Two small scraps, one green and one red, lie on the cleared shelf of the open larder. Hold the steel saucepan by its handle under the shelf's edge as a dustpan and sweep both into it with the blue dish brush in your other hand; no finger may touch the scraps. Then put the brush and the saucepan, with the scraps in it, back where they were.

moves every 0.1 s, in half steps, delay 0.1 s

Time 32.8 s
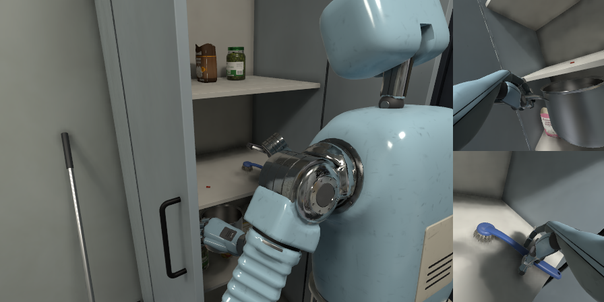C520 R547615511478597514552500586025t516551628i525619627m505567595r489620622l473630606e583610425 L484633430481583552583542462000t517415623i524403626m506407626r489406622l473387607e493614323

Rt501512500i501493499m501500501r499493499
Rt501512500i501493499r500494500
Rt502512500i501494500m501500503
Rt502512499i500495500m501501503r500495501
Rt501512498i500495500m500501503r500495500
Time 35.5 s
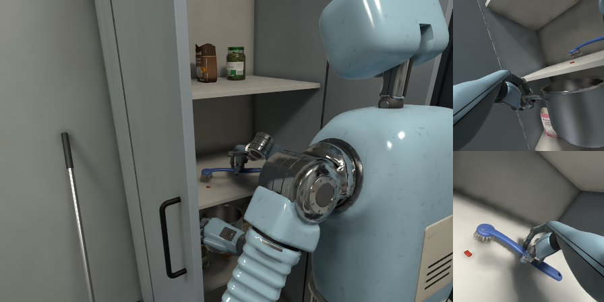C520 R508608501482598511486486598000t520572628i527606627m505565595r488604623l472630606e588602440 L484634430482583552583542462000t517415623i524403626m506407626r489406622l473387607e493614323

hold
hold
hold
R502500501496498503500
R504502502494498503500
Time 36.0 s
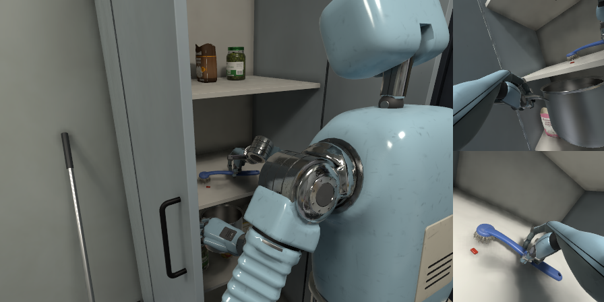C520 R506610501480598510483487598000t520572628i527606627m505565595r488604623l472630606e590601442 L484634430482583552583542462000t517415623i524403626m506407626r489406622l473387607e493614323

R504502502492498503500
R504502502492498503500
R502508501
R503516499
R505512487499500502500
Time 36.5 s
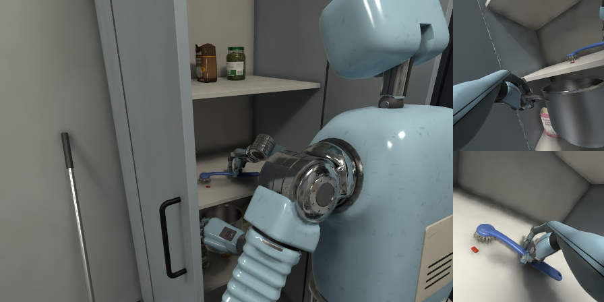C520 R507612501478598504482492598000t520572628i527606627m505565595r488604623l472630606e591601442 L484634430481583552583542462000t517415623i524403626m506407626r489406622l473387607e493614323

R509502473
R515498458
R519500449
R522500439
R526498432e520520479
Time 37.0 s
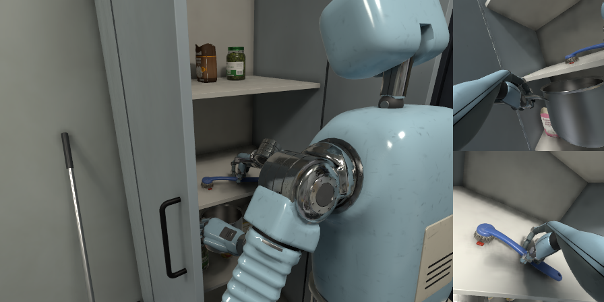C520 R511613491478597504482492598000t520572628i527606627m505565595r488604623l472630606e594606438 L484634430482583552583542462000t517415623i524403626m506407626r489406622l473387607e493614323

R526498432
R523500438
R518502448
R515500458
R513500466
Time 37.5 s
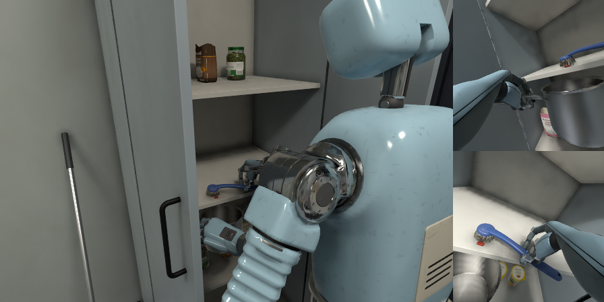C520 R516613475478597504482492598000t520572628i527606627m505565595r488604623l472630606e599611431 L484634430482583552583542462000t517415623i524403626m506407626r489406622l473387607e493614323

R511498470
R509500473
R509498478
R506500485
hold
